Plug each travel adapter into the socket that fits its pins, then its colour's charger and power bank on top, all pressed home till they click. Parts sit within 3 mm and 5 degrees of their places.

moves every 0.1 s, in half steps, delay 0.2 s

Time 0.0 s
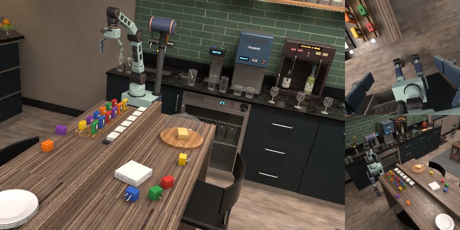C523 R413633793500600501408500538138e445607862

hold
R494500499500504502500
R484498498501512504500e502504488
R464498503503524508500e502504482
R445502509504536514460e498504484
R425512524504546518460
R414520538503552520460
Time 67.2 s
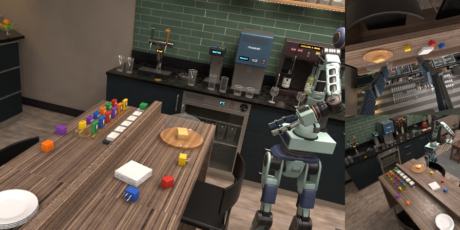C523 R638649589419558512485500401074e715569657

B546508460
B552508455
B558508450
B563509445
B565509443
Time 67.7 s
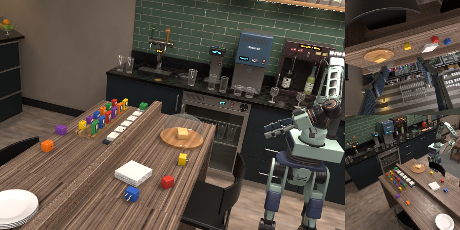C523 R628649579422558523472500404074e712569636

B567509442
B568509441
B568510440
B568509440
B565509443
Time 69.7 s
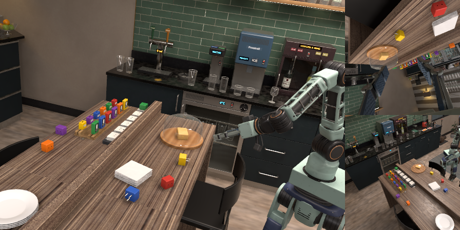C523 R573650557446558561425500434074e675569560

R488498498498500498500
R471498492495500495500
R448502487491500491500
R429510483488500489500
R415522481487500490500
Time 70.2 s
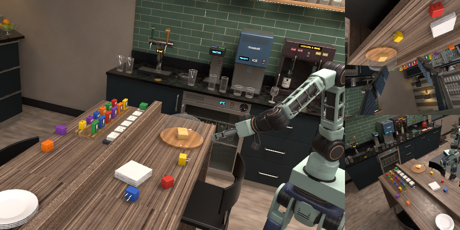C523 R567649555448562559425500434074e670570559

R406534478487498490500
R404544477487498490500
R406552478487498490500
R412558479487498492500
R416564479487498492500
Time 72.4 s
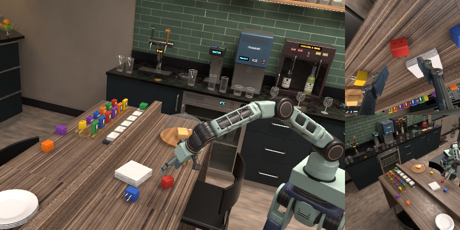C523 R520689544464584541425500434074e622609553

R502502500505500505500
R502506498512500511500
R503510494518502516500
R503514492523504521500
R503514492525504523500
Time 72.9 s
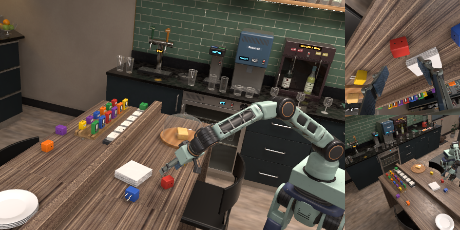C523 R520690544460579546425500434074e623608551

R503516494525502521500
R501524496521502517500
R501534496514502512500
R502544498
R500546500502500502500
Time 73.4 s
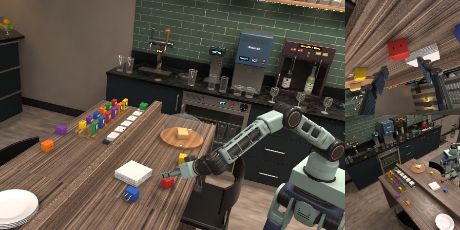C523 R521695542448559562423499436074e625612539

R500536500
R500524500
hold
R500502500
R500500500500500500460
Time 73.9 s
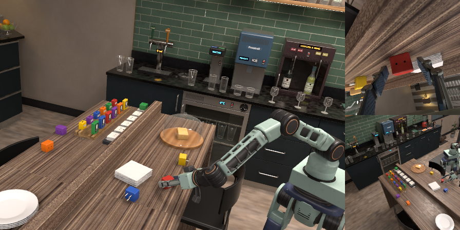C523 R521705542447557563423499436074e624618535

R500500500500500500460
R500500500500500500460
R500500500500500500460
R500500500500500500460
R500500500500500500490
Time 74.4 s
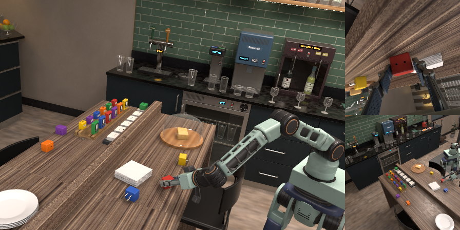C523 R521705542447557563423499436048e623618535

R500500500500500500490
R500500500500500500490
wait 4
R500492500
R502480500500500498500
R506460499496500497500
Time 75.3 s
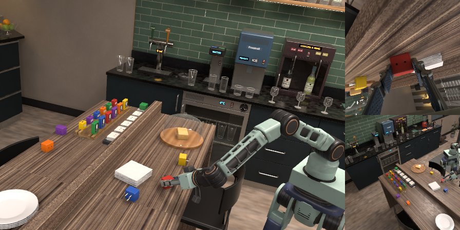C523 R521705542447557563423499436047e623618535

R514440500489500493500
R530420498480500487500
R548410496471502480500
R570410495464502475500e543412577
R585416491460502469500
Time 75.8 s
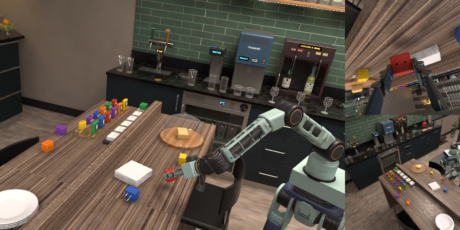C523 R525689541452567556423498436047e630602544

R597426489455502468500
R605434486453502464500
R609442487451502462500
R611450487451502462500
R613458487452502460500
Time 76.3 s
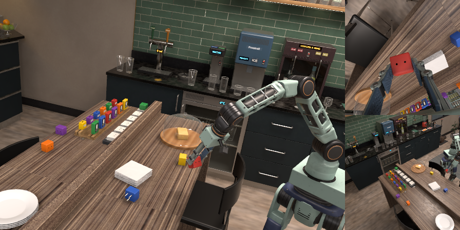C523 R550668539476594523421495439047e645582565

R615462485452502460500
R609470485452502460500
R605476488452502458500
R591486490454502462500
R573494490459500467500e504504544
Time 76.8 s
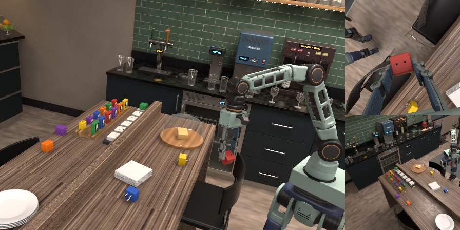C523 R581658536510597479418496443047e657575579

R552500493470500474500
R530504496481500480500
R514504496490500489500
hold
hold
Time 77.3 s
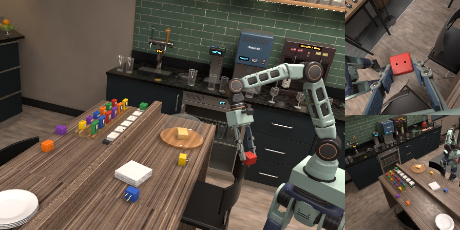C523 R595656534531584454417500444047e657576585

hold
B499500501
B496499503
B492498507
B488497510
B484496514
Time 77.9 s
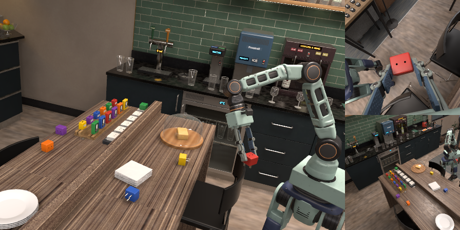C523 R596657534532583454417501444047e657577587

B480496517
B476495521
R502498502 B472493524
B468492528
B465492531
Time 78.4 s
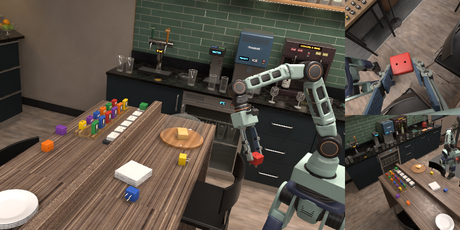C523 R603657536535583455421501439047e661577592

B462491533
B459489536
B455488540
B452488543
B449487545
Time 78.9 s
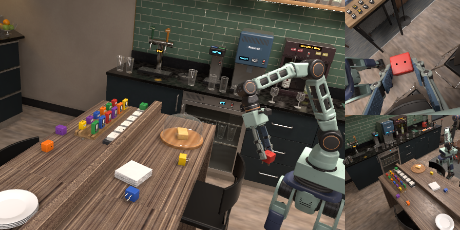C523 R618657542540583460428501430047e669577605

B446486547
B443485550
B441484552
R500500500 B439483554
B436483556
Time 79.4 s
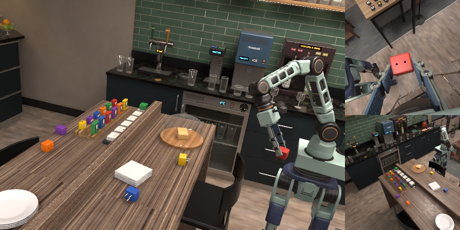C523 R640657556547583468443501418047e678577630

B435483557
B433482559
B432481560
B430481562
B430481562
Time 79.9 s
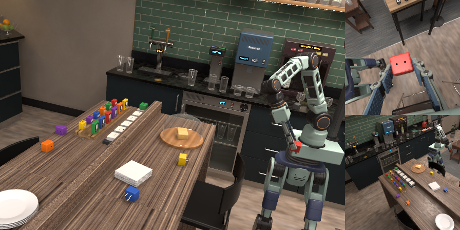C523 R661657577552583479463501407047e682577657

B429480563
B429480563
B428480564
B427480564
B427480564
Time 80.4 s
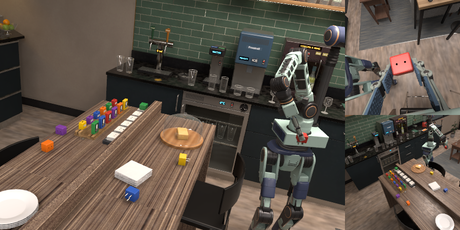C523 R678657603556583492486501401047e680577687

B428480563
B429480563
B430480562
B430480563
B432482560
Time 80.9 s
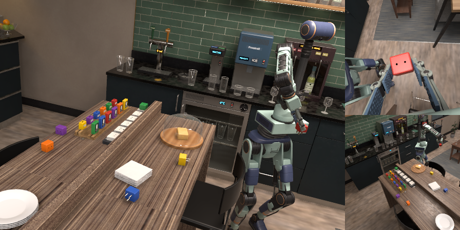C523 R688657631556583505508500400047e673577710

B433482560
B434482558
B436482557
B438484554
B439484553
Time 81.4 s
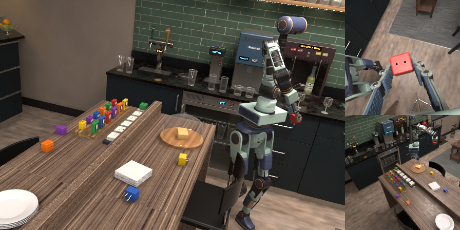C523 R692657665553583519533501406047e655577739

B442485551
B445485549
B447486547
B450487544
B454489541
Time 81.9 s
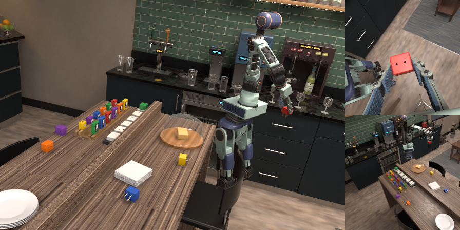C523 R688657690549583529550500414047e638577756

B457489538
B460490535
B463491532
B467492529
B471493525
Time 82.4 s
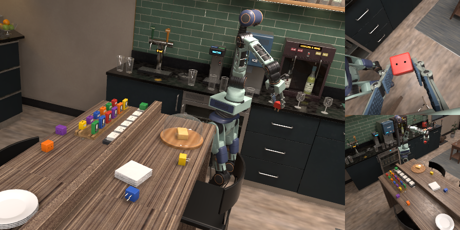C523 R682657709544583536563500422047e624577767

B474494523
B478495520
B482496516
B486497512
B490498508
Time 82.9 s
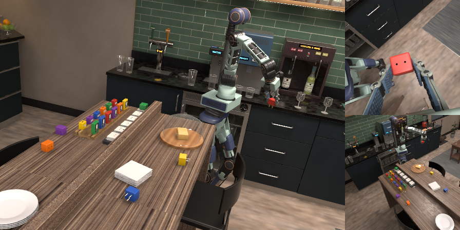C523 R678657720541582539569500428047e616577771

B494499505
B497499501
B496497492
B491494478
B484491463
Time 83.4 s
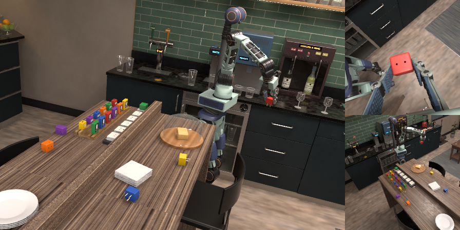C523 R676657723540582540571500430047e613577773

B478488451
B474485441
B471483433
B469483428
B468483428
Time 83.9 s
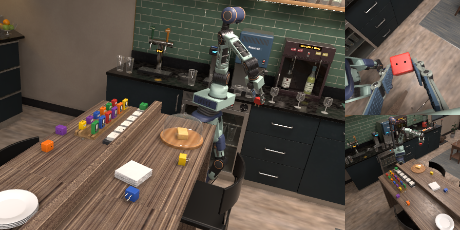C523 R646657714546583533558501418047e589577775

B469484430
B472485435
B475486443
B480488454
B486492467
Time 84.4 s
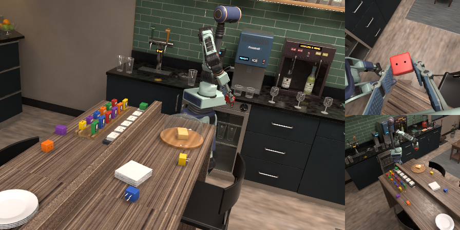C523 R603657712553582521536500407047e565577783

B492495480
hold
hold
hold
hold
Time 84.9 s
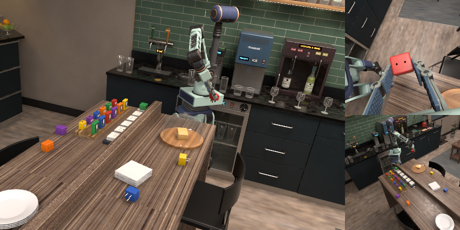C523 R583657714555582515526500403047e553577789

hold
hold
hold
B500499498
B499496489
